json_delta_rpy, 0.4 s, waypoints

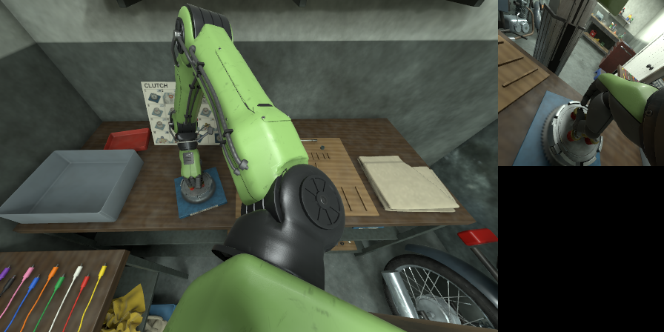R 389 -305 96, -3 4 -100, -52 85 5, 5, tips 18 33 106, 18 62 107, 6 43 74, -10 40 66. Base. Head -66 52. Camera 81 -68 635, 25 -56 -79, -91 -41 0

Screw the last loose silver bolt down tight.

{"arm": {"position": {"x": 0.6, "y": -1.2, "z": -0.8}, "rotation": {"roll": 0.0, "pitch": 0.0, "yaw": -0.2}, "grip": 0.00, "thumb": {"thumb_x": 0.0, "thumb_y": 4.0, "thumb_z": 0.0}, "index": {"index_x": 1.0, "index_y": -5.5, "index_z": 0.1}, "middle": {"middle_x": -0.2, "middle_y": 0.3, "middle_z": -0.3}, "ring": {"ring_x": 0.0, "ring_y": 0.0, "ring_z": 0.1}}}
